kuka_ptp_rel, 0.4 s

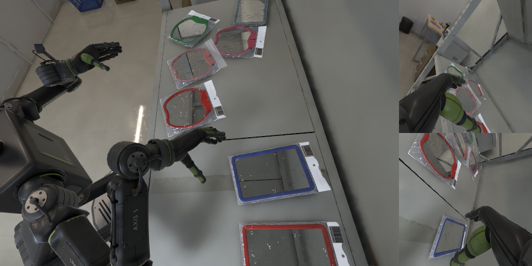R joints 85 86 -52 119 72 -87 -11, 421 -447 151, 21 -56 -80, 89 44 -8, 96, tips 15 -12 123, 21 102 126, 4 106 125, -13 107 122, -28 104 102. L joints 57 35 -38 142 20 -91 134, 462 74 202, 59 -78 -20, -79 -61 3, 96, tips 15 12 123, 21 -106 124, 4 -106 125, -13 -107 122, -28 -104 102. Torso joints 193. Camera 344 -623 648, 20 44 -88, 69 -70 -19

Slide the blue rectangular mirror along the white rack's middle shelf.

END
